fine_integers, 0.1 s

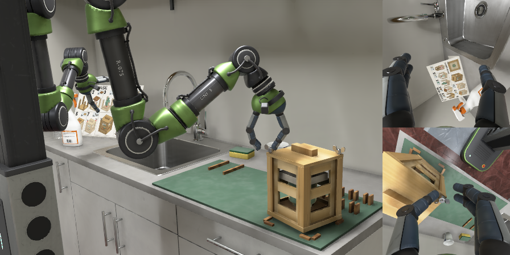R 418 -427 236, -4 5 -100, -58 81 6, 27, tips 0 -23 145, 12 21 147, -12 22 147. L 461 480 292, 82 16 -54, -57 18 -80, 126, tips 0 75 145, 12 -74 147, -12 -74 147. Base. Camera -474 -1132 559, 64 73 -23, 74 -67 -5
41769,-42728,23620,9589,-29709,-954,2729,0,-2290,14545,1151,2129,14714,-1152,2167,14672,46110,47987,29165,-14872,16408,-6201,12610,0,7517,14544,1152,-7404,14656,-1152,-7404,14656,0,0,0

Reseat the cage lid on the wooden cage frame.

41752,-42755,24171,9370,-29904,-956,2740,0,-2298,14542,1151,2139,14708,-1152,2091,14670,46093,48008,29155,-14868,16406,-6197,12610,0,7519,14542,1151,-7410,14652,-1151,-7410,14652,0,-8,1
